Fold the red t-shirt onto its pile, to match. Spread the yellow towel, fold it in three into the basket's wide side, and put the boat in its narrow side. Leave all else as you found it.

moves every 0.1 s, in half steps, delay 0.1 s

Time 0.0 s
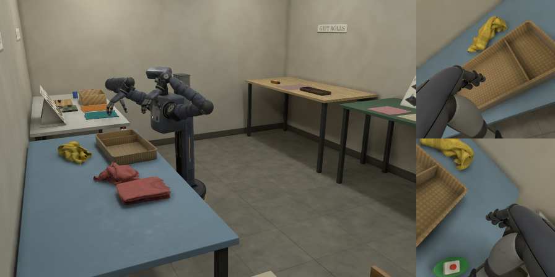C517 R343643858500600500416500445096t515488623i521606624m504606625r487607622l472604602e315607936 L407629811500600500584500555096t515512623i521394624m504394625r487393622l472396602e493627817

hold
R500498500 L500498500
R500490500e500490500 L500490500e500490500
R500480500e500480500 L500480500e500480500
R501472501e500470500 L501472501e499472499
R501464501e500464500 L500464503e499464499
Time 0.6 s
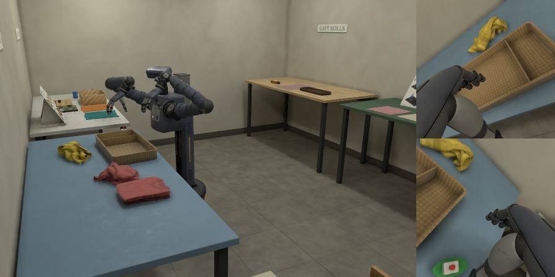C517 R343640858500600500416500445096t515488623i521606624m504606625r487607622l472604602e315603936 L407626811500600500584500555096t515512623i521394624m504394625r487393622l472396602e493623817

R500456500e500458500 L499456501e500454503
R499448501e501454501 L500448500e503446506
R499448501e501454501 L500446500e503446506
R500454500e500456500 L500454500e500454503
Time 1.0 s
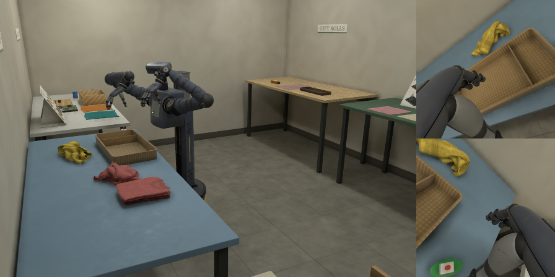C517 R342629858500600500416500445096t515488623i521606624m504606625r487607622l472604602e315593936 L408615811500600500584500555096t515512623i521394624m504394625r487393622l472396602e494611818

R500460500e500458500 L500460500e499462499
R500460500e500460500 L500460500e499462499
R500462500e500462500 L500462500e499462499
R500460500e500460500 L499460501e500460500
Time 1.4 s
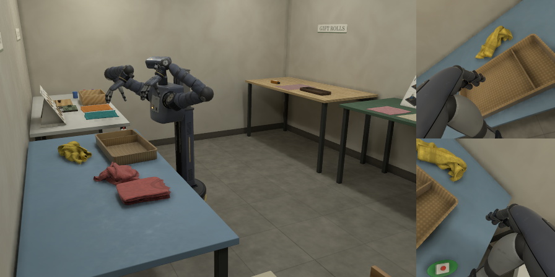C517 R342620858500600500416500445096t515488623i521606624m504606625r487607622l472604602e315584936 L408606811500600500584500555096t515512623i521394624m504394625r487393622l472396602e493603818

R501460501e500460500 L499460501e500460500
R501462501e500460500 L500462500e500462500
R500460500e500460500 L500460500e500462500
R500460500e500460500 L500460500e500460500
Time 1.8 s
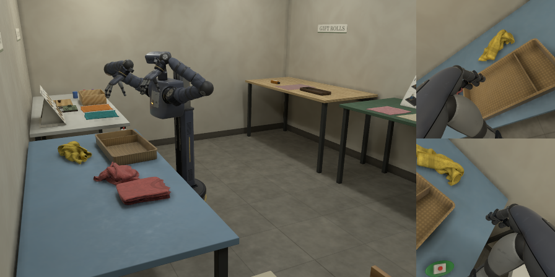C517 R343611858500600500416500445096t515488623i521606624m504606625r487607622l472604602e316575936 L407597811500600500584500555096t515512623i521394624m504394625r487393622l472396602e493594818

R500458500e500460500 L501458501e500458500
R500460500e499460499 L501460501e500462500
R500460500e500460500 L500460500e499460499
R500460500e500460500 L500460500e500460500
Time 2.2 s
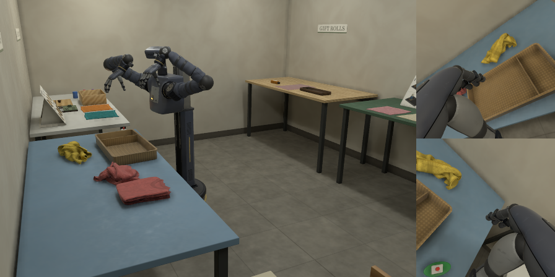C517 R343602858500600500416500445096t515488623i521606624m504606625r487607622l472604602e316566936 L408588811500600500584500555096t515512623i521394624m504394625r487393622l472396602e493585818

R500460500e500460500 L500460500e500460500
R501462501e500460500 L499460501e499460499
R501460501e500460500 L499460501e500460500
R499460501e500460500 L500460500e500460500
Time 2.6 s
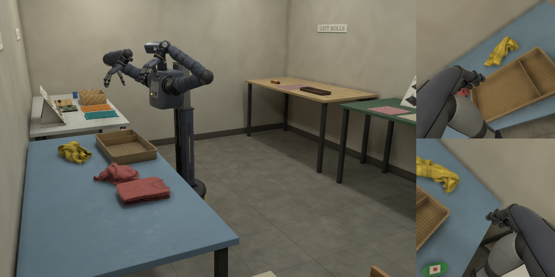C517 R343594858500600500416500445096t515488623i521606624m504606625r487607622l472604602e316558936 L407579811500600500584500555096t515512623i521394624m504394625r487393622l472396602e493576818

R499460501e500460500 L500460500e500462500
R500460500e500462500 L500460500e500462500
R500462500e500462500 L500462500e500462500
R500468500e497464500 L501468501e499468496
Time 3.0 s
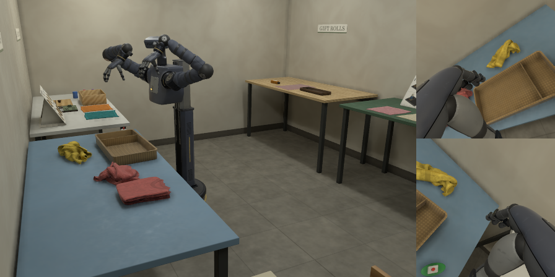C517 R343585858500600500416500445096t515488623i521606624m504606625r487607622l472604602e316549936 L407570811500600500584500555096t515512623i521394624m504394625r487393622l472396602e493567818

R500476500e496468498 L501476501e498480491
R500486500e497482500 L500486500e497488494
hold
hold
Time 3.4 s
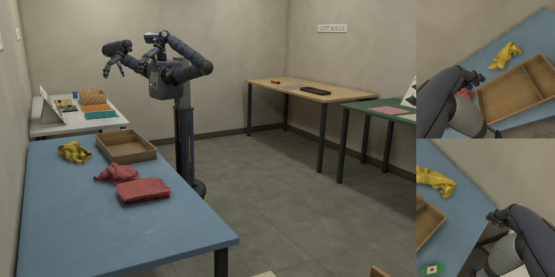C517 R343581858500600500416500445096t515488623i521606624m504606625r487607622l472604602e315545936 L408566811500600500584500555096t515512623i521394624m504394625r487393622l472396602e493565816

hold
hold
hold
B500500504
B500500512
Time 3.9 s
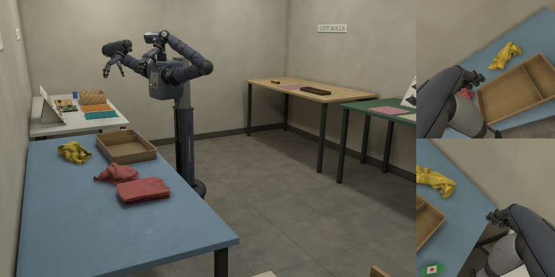C517 R343580858500600500417500445096t515488623i521606624m504606625r487607622l472604602e315545935 L408566811500600500584500555096t515512623i521394624m504394625r487393622l472396602e493564817

B500500523
B500500534
B500500544
L504500499 B500500553
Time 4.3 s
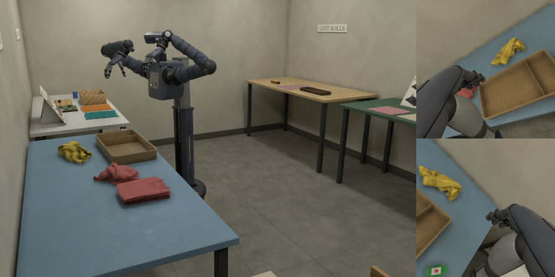C517 R349580852500600500421500438096t515488623i521606624m504606625r487607622l472604602e315545925 L417566810500600500579500561096t515512623i521394624m504394625r487393622l472396602e504564824

R501500499 B500500560
B500500566
R503498500 B500500571
L501498501 B500500576
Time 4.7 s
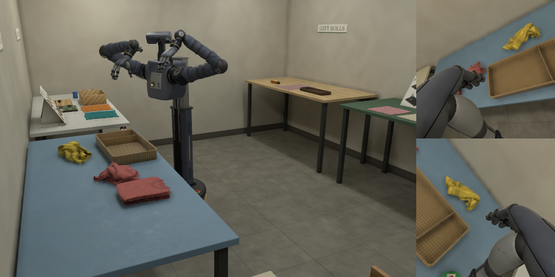C517 R365581839500600500434500425096t515488623i521606624m504606625r487607622l472604602e319545903 L441566811500600500566500575096t515512623i521394624m504394625r487393622l472396602e524565842

B500500578
B500500578
R500500500 B500500577
B500500576
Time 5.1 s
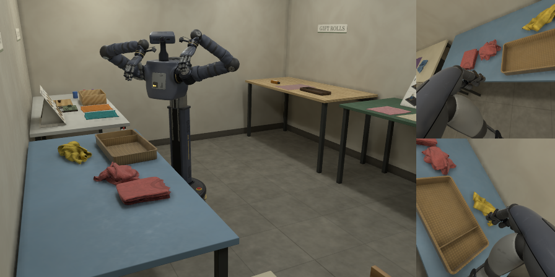C517 R390580828500600500454500411096t515488623i521606624m504606625r487607622l472604602e329545880 L469566819500600500546500589096t515512623i521394624m504394625r487393622l472396602e543565869

B500500572
B500500566
L499500501 B500500559
B500500552
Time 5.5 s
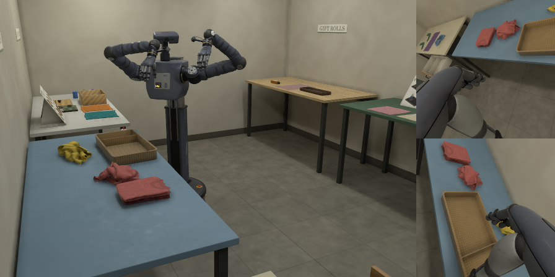C517 R413580823500600500474500404096t515488623i521606624m504606625r487607622l472604602e342545861 L493566831500600500526500596096t515512623i521394624m504394625r487393622l472396602e553565894

R496500501 B500500543
B500500533
B500500522
L496500498 B500500512
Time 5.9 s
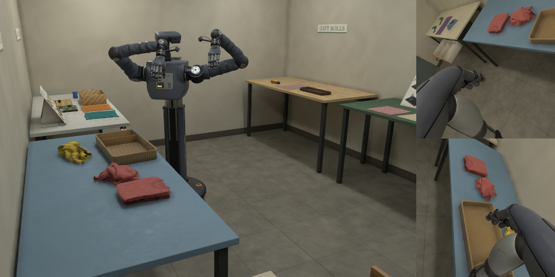C517 R426580822500600500486500401096t515488623i521606624m504606625r487607622l472604602e350545853 L504566840500600500514500599096t515512623i521394624m504394625r487393622l472396602e557565908

R496500498
hold
hold
L500498500
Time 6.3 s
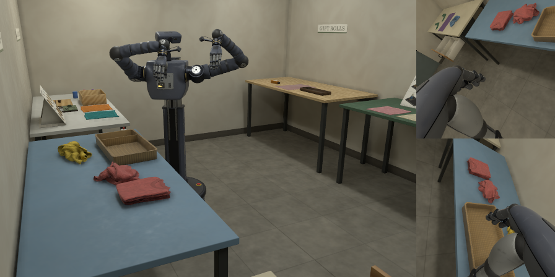C517 R427580822500600500487500401096t515488623i521606624m504606625r487607622l472604602e350545853 L505566841500600500513500599096t515512623i521394624m504394625r487393622l472396602e557565909

hold
hold
hold
B500500501
B500500508
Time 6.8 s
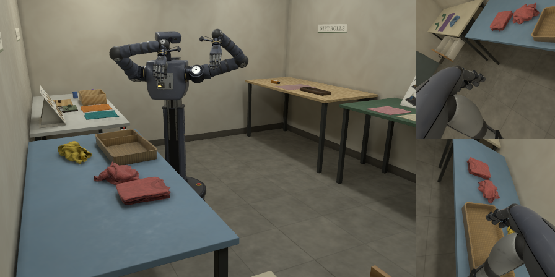C517 R427580822500600500487500401096t515488623i521606624m504606625r487607622l472604602e350545853 L505566841500600500513500599096t515512623i521394624m504394625r487393622l472396602e557564910

B500500520
B500500535
R504500502 B500500548
L504500504 B500500559
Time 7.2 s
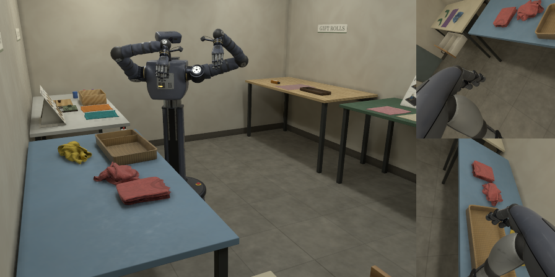C517 R435581823500600500494500400096t515488623i521606624m504606625r487607622l472604602e358545846 L511566847500600500506500600096t515512623i521394624m504394625r487393622l472396602e558564922

B500500566
R501498501 L501500501 B500500571
B500500572
B500500570
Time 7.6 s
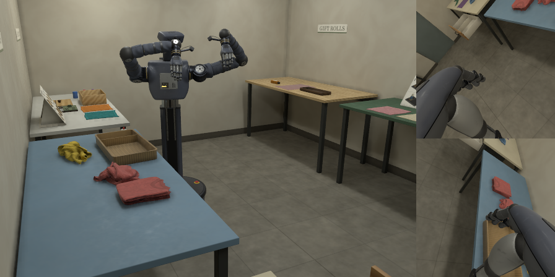C517 R458580828500600500515500401096t515488623i521606624m504606625r487607622l472604602e378545834 L527566867500600500485500599096t515512623i521394624m504394625r487393622l472396602e558565951

B500500565
B500500558
B500500548
B500500536
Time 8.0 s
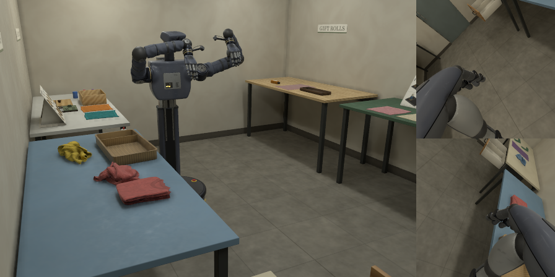C517 R477580836500600500534500406096t515488623i521606624m504606625r487607622l472604602e397545828 L538566889500600500467500594096t515512623i521394624m504394625r487393622l472396602e552565975

B500500522
R497500497 L497500497 B500500509
R494502497 L496500496 B502500501
B504500499
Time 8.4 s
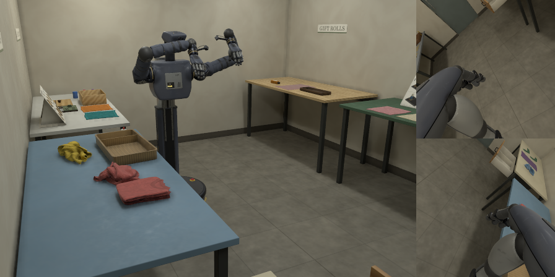C517 R483580839500600500539500408096t515488623i521606624m504606625r487607622l472604602e401545826 L540566895500600500461500592096t515512623i521394624m504394625r487393622l472396602e550565980

R500500497 B507500499
L501500499 B508500499
B509500499
B508500500
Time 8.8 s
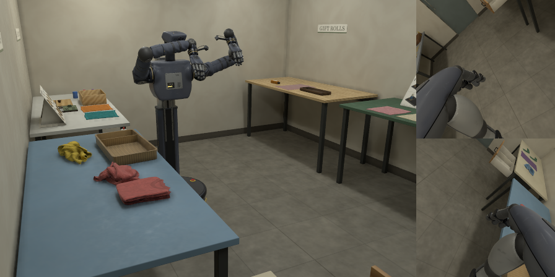C517 R484580836500600500539500408096t515488623i521606624m504606625r487607622l472604602e402545823 L541566892500600500461500592096t515512623i521394624m504394625r487393622l472396602e552564976

B506500500
hold
hold
hold
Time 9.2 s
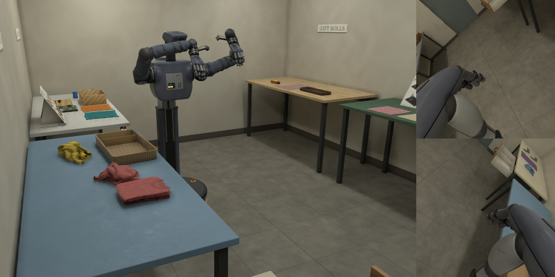C517 R484581834500600500539500408096t515488623i521606624m504606625r487607622l472604602e402545822 L542566889500600500462500592096t515512623i521394624m504394625r487393622l472396602e552564975

hold
hold
hold
hold
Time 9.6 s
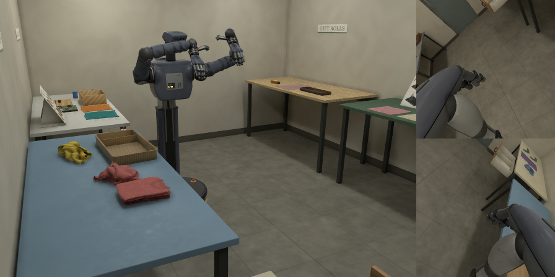C517 R484580834500600500539500408096t515488623i521606624m504606625r487607622l472604602e402545822 L542566890500600500461500592096t515512623i521394624m504394625r487393622l472396602e552564975

hold
hold
hold
hold
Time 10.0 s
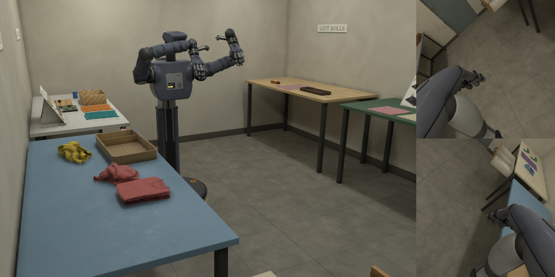C517 R484580834500600500539500408096t515488623i521606624m504606625r487607622l472604602e402545822 L542566890500600500461500592096t515512623i521394624m504394625r487393622l472396602e552564975

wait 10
B500500502
B500500506
B500500510
B500500512
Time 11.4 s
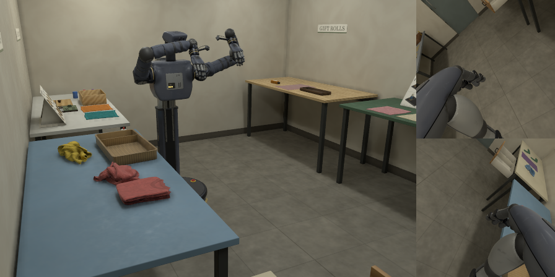C517 R486580835500600500540500408096t515488623i521606624m504606625r487607622l472604602e404545822 L542566892500600500460500592096t515512623i521394624m504394625r487393622l472396602e551564977

B500500509
hold
hold
hold
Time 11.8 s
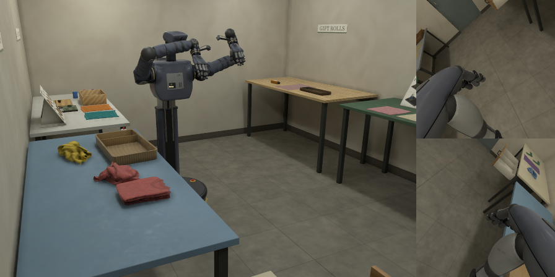C517 R487580836500600500542500409096t515488623i521606624m504606625r487607622l472604602e406545821 L543566894500600500459500591096t515512623i521394624m504394625r487393622l472396602e551564979

B500500500
hold
hold
hold
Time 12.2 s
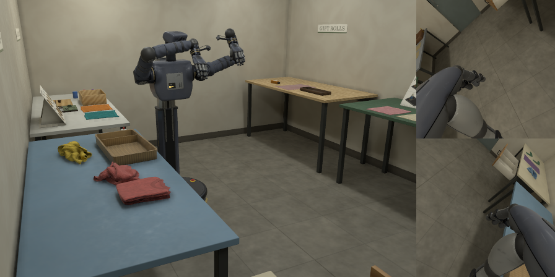C517 R487580836500600500542500409096t515488623i521606624m504606625r487607622l472604602e406545821 L543566894500600500459500591096t515512623i521394624m504394625r487393622l472396602e551564979

hold
hold
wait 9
B498500500
B489500500
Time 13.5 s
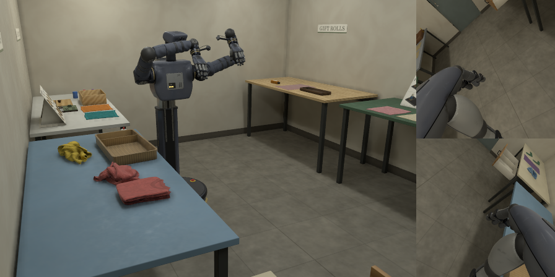C517 R487580836500600500542500409096t515488623i521606624m504606625r487607622l472604602e406545821 L543566894500600500459500591096t515512623i521394624m504394625r487393622l472396602e550564979

B477500500
B472500500
B480500500
B492500503
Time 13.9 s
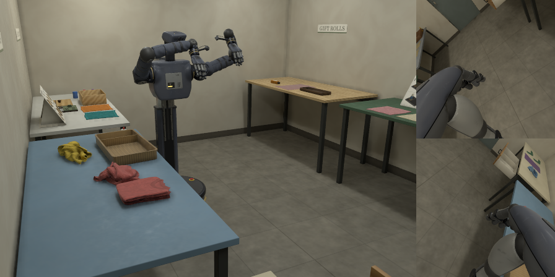C517 R483580845500600500542500409096t515488623i521606624m504606625r487607622l472604602e402545830 L539566903500600500459500591096t515512623i521394624m504394625r487393622l472396602e546564988

B500500513
B502500528
L504502496 B501500544
R499496514 B500500556
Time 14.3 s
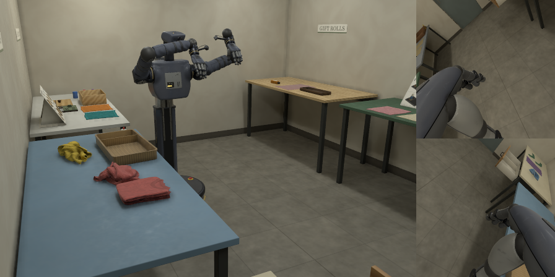C517 R489581847500600501547501412096t515488623i521606624m504606625r487607622l472604602e410545829 L541567907500600501454499589096t515512623i521394624m504394625r487393622l472396602e542564997

L495496518 B499500565
R500498506 B500500569
B500500570
B500500566
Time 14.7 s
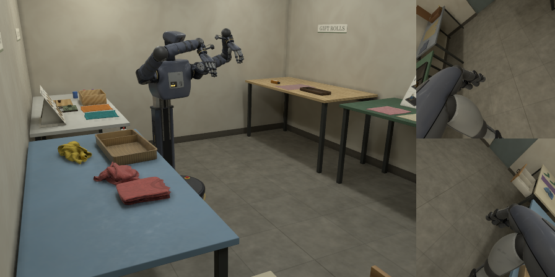C517 R504580865500600500563500423096t515488623i521606624m504606625r487607622l472604602e433545829 L544566935500600499437500577096t515512623i521394624m504394625r487393622l472396602e527565999

B500500559
B500500549
L499498501 B500500536
R499500496 B500500521
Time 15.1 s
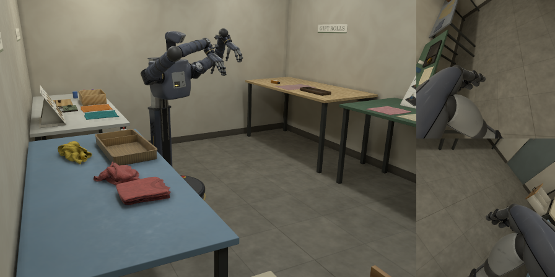C517 R516580880500600500576500435096t515488623i521606624m504606625r487607622l472604602e449545832 L542566955500600499425500566096t515512623i521394624m504394625r487393622l472396602e513565999

hold
R499500493 L499500493
L499500496
hold
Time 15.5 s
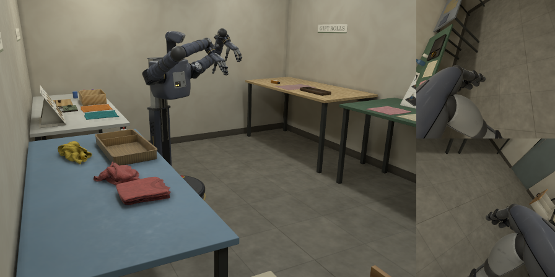C517 R517580881500600500577500436096t515488623i521606624m504606625r487607622l472604602e450545832 L542566957500600500423500564096t515512623i521394624m504394625r487393622l472396602e512564999

hold
hold
hold
hold
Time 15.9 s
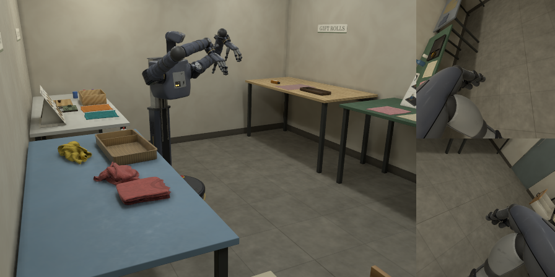C517 R517580881500600500577500436096t515488623i521606624m504606625r487607622l472604602e450545832 L542566957500600500423500564096t515512623i521394624m504394625r487393622l472396602e512564999

hold
hold
hold
B503500498
B508500496
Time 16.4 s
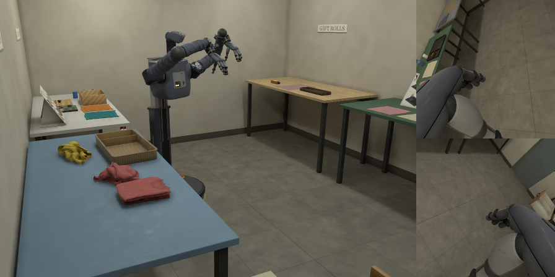C517 R517580881500600500577500436096t515488623i521606624m504606625r487607622l472604602e450545832 L542566957500600500423500564096t515512623i521394624m504394625r487393622l472396602e512564999

B514500493
B518500490
B522500488
B527500486
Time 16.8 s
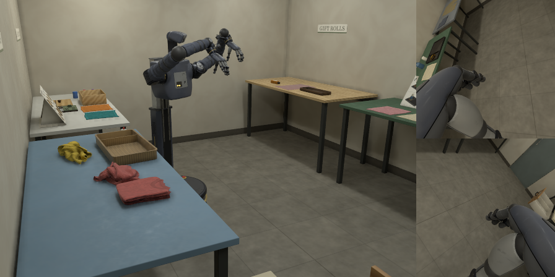C517 R520580875500600500575500434096t515488623i521606624m504606625r487607622l472604602e453545826 L548566950500600500425500566096t515512623i521394624m504394625r487393622l472396602e521564999

B532499483
B536499480
B540499480
B544499479
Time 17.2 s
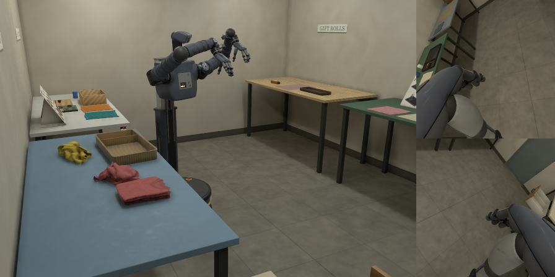C517 R528580860500600500572500430096t515488623i521606624m504606625r487607622l472604602e458545815 L559566934500600500428500570096t515512623i521394624m504394625r487393622l472396602e538564999

B547499476
L500500497 B551499474
B554499472
B558498470
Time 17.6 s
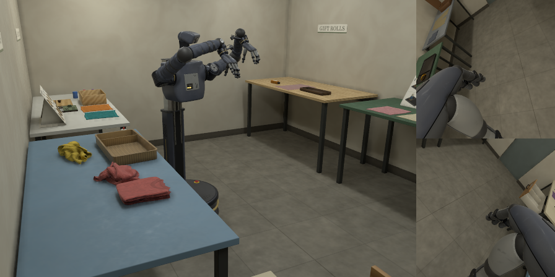C517 R538580838500600500566500425096t515488623i521606624m504606625r487607622l472604602e465545797 L574566909500600500434500575096t515512623i521394624m504394625r487393622l472396602e560564989

B561498468
R499500496 B563498468
B565498468
B568498466
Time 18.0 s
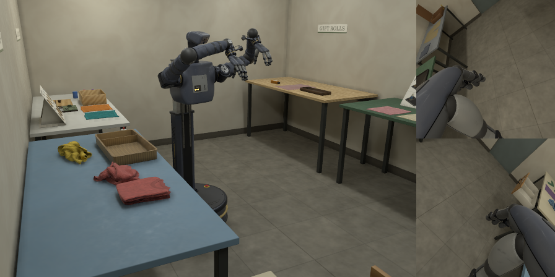C517 R547580808500600500559500419096t515488623i521606624m504606625r487607622l472604602e471545775 L591566875500600500442500581096t515512623i521394624m504394625r487393622l472396602e585564956

B570498465
B571497463
B572497462
B573497463
